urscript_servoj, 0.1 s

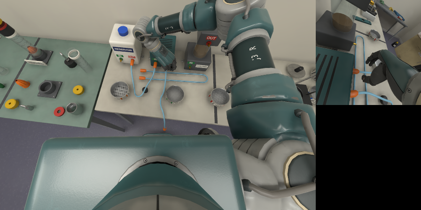R joints 91 9 -120 77 -82 98 8, 512 -59 98, 8 -4 -100, -51 -86 -1, 39, tips 15 20 125, 23 74 125, 6 74 125, -10 40 65, -22 40 59. Torso joints 746. Base. Camera 107 -3 639, 31 0 -95, -2 -100 0
servoj([1.5888, 0.1595, -2.0882, 1.3480, -1.4360, 1.7170, 0.1460])
rq_move(151)
set_thumb([0.015, 0.020, 0.125])
set_index([0.023, 0.074, 0.125])
set_middle([0.006, 0.074, 0.125])
set_ring([-0.010, 0.040, 0.065])
set_little([-0.022, 0.040, 0.059])
set_torso([0.746])
set_base([0.000, 0.000, 0.0000])

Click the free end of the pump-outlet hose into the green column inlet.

servoj([1.5800, 0.1969, -2.0376, 1.3865, -1.3214, 1.7247, 0.4024])
rq_move(153)
set_index([0.023, 0.073, 0.125])
set_ring([-0.010, 0.040, 0.066])
set_little([-0.021, 0.039, 0.060])
set_base([0.000, 0.000, -0.0001])
